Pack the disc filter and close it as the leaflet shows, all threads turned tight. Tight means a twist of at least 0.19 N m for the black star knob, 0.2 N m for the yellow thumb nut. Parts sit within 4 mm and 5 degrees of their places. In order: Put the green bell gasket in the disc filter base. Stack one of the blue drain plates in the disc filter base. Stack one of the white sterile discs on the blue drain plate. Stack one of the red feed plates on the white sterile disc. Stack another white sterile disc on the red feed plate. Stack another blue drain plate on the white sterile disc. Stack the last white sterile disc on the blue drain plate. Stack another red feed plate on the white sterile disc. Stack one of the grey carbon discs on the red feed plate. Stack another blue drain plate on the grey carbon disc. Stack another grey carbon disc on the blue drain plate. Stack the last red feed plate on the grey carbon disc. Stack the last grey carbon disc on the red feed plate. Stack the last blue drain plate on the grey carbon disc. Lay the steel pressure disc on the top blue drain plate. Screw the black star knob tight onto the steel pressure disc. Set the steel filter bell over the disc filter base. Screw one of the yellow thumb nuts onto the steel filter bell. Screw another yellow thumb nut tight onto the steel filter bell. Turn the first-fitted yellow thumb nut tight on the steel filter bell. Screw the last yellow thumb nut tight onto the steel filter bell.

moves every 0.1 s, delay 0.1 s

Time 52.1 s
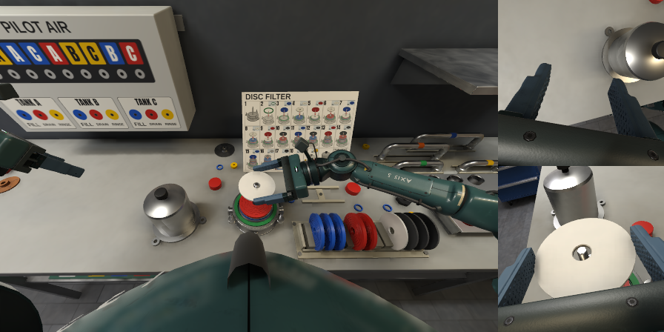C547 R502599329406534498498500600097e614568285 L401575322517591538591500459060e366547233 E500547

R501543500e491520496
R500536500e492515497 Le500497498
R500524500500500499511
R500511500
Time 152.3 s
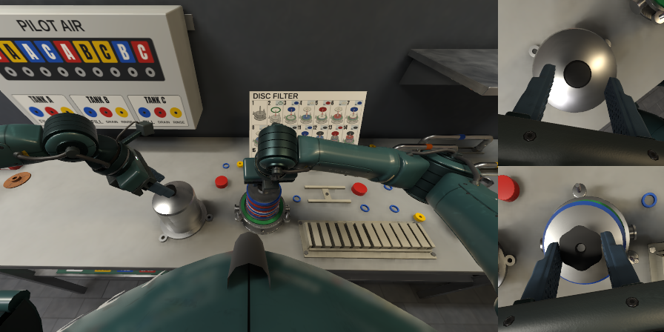C547 R510600331497592539600500507041e585565308 L446596325530592525564500424052e371531267 E500547

R499507517
R491503504
R491500484
R498499472e500497501
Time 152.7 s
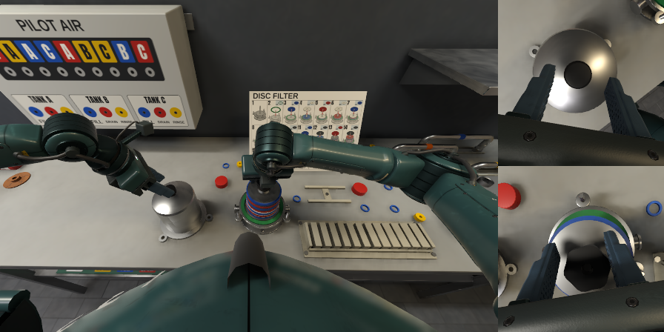C547 R508602335498592539600499506048e584565308 L446596325530592525565500424052e371531266 E500547

R504499475e509489501
R510499492e513488499
R508499514
R502500528
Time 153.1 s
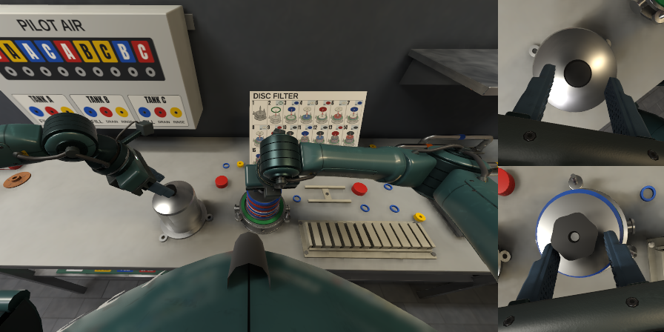C547 R511602328497592539600500507048e587562309 L446596325530592525565500424052e371531267 E500547

R495500524
R491500508
R492500486
R499500472
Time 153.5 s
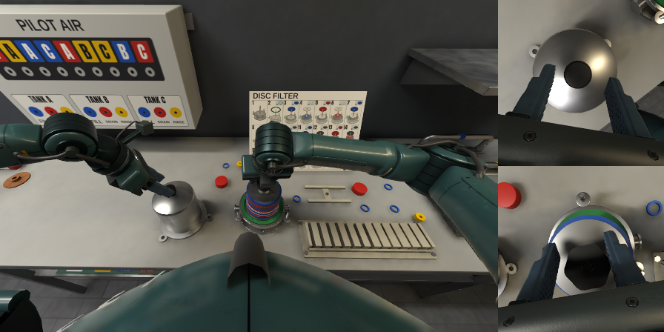C547 R508602335498592539600500507047e584561310 L446596325530592525565500424052e371531266 E500547

R505500476
R510500492
R509500515
R501500528
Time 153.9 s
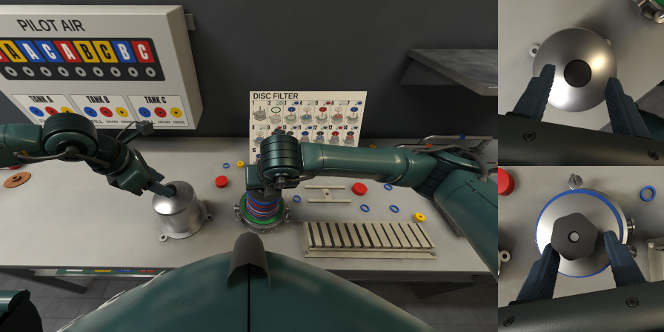C547 R511602329497592539600500507048e587563309 L446596325530592525565500424052e371531267 E500547

R495500524
R490500507
R492499485
R499499472
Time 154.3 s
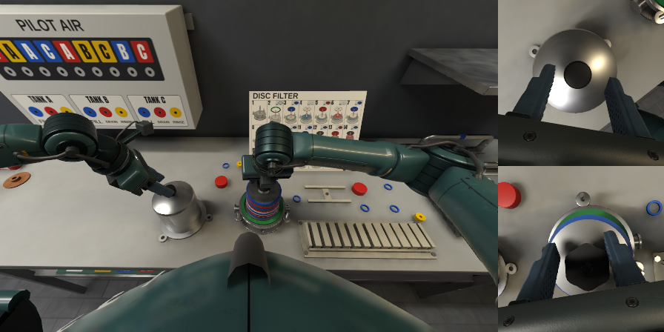C547 R508602335498592539600500506048e584562309 L446596325530592525565500424052e371531266 E500547

R504499476
R510500493
R509500516
R502500528
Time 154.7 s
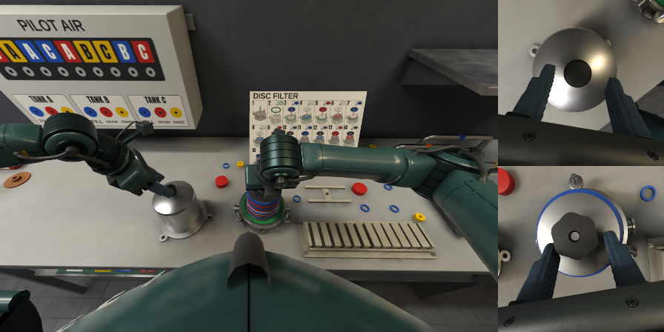C547 R511602328497592539600500507048e587563309 L446596325530592525564500424052e371531267 E500547

R496500524
R490500508
R492500486
R498500472
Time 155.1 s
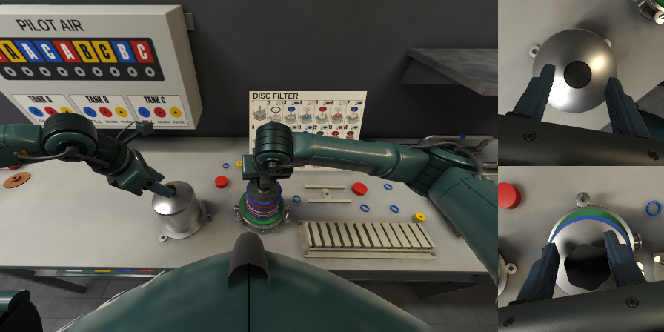C547 R508602335498592539600499506048e584562309 L446596325530592525565500424052e371531266 E500547

R505500476
R509500492
R509500515
R502500528
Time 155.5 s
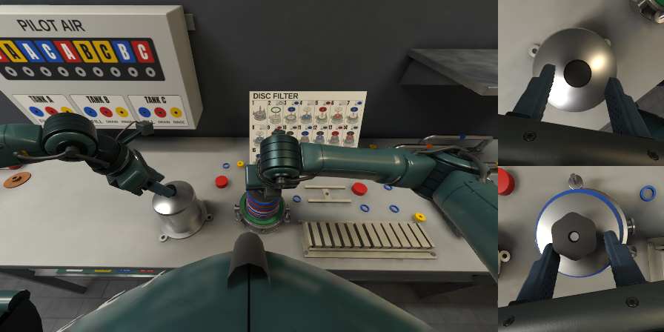C547 R511602329497592539600500507048e587563309 L446596325530592525564500424052e371531267 E500547

R495499525
R490499508e489496506
R492500485e493499503
R498500472
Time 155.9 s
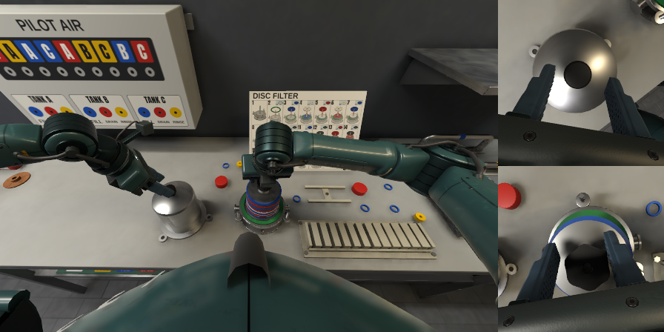C547 R509602335498592539600500507047e584562310 L446596325530592525565500424052e371531266 E500547

R504500476
R509500492
R508500514
R502500528
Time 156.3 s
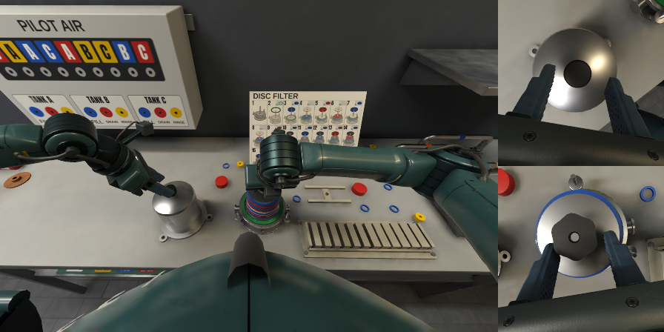C547 R511602329497592539600500507048e587562309 L446596325530592525565500424052e371531267 E500547

R495500524
R491500508
R492500485
R498500472
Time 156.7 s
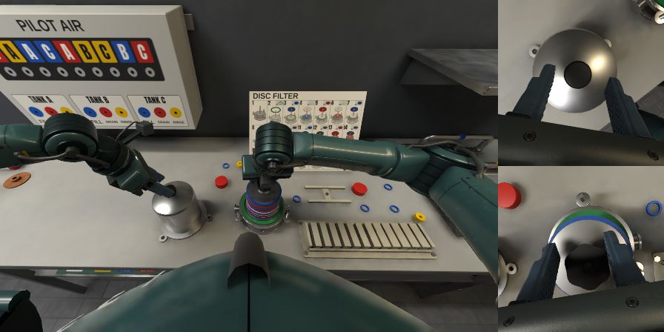C547 R508602335498592539600500507048e584562309 L446596325530592525565500424052e371531266 E500547

R505500476
R510500493
R509500515
R502500528
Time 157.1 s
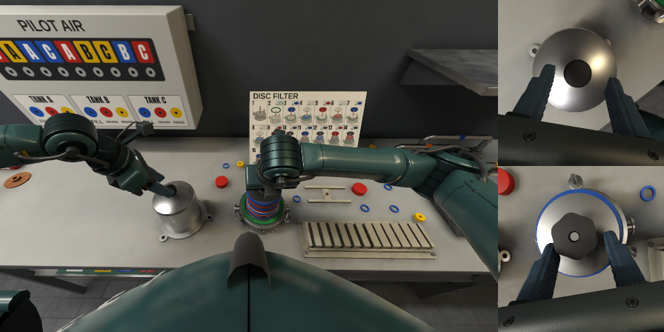C547 R511602328497592539600500507048e587563309 L446596325530592525564500424052e371531267 E500547

R496500525
R490500508
R492500485
R498500472
